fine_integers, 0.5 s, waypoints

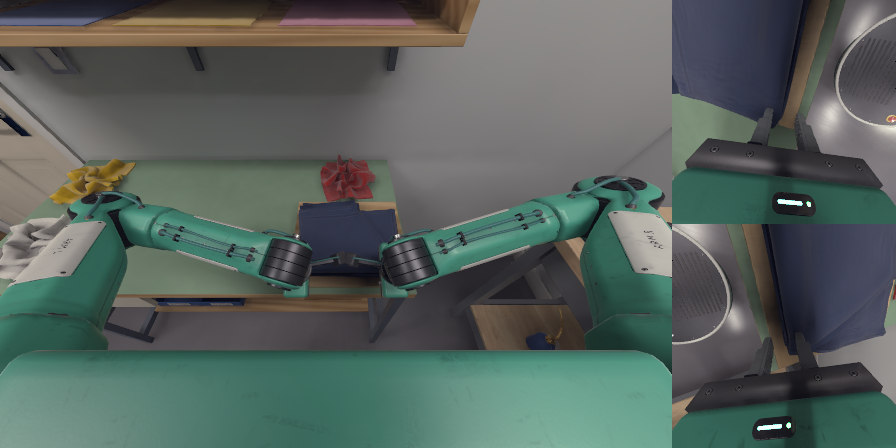R 379 -120 891, 34 0 -94, 94 1 34, 33. L 380 83 890, 34 1 -94, -94 -1 -34, 33. Base. Head 0 52. Camera 130 0 1421, 61 0 -79, 0 -100 0
37902,-12000,89116,20198,20426,3573,3286,37976,8292,89006,-20429,20110,-3533,3272,0,0,0,2,9075

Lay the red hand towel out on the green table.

40553,-12120,95763,21345,21601,1560,3885,40576,8271,95652,-21662,21322,-1474,3872,2,-16,-1,10,9073
